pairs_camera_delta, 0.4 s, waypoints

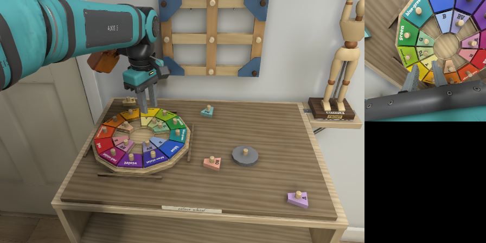R -93 -45 819, 4 80 60, -59 50 -63, 30. Camera 541, -4 -80 -60

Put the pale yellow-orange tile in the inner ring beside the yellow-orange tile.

position x=-24 y=-9 z=+13 rotation rx=+1.8 ry=+34.5 rz=+26.1
